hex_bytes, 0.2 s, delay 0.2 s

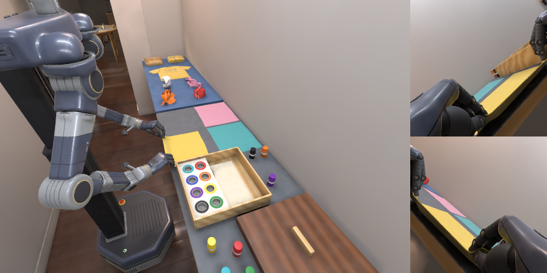R -193 718 685, 45 73 52, 48 -68 55, 0, tips 15 50 120, 24 53 125, 4 56 125, -12 50 122, -28 52 109. L -264 716 896, 67 73 -13, -72 68 14, 0, tips 15 -47 123, 21 -55 127, 2 -47 125, -13 -47 121, -28 -48 109. Base. Camera 750, 0 63 78, 100 1 0

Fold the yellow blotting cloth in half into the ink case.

7C38E27A3869804800FFF8008008008007F38028008008008008008008008008007C771B79D79880B814FFF800800800800800800800800800800800800800800800800800800
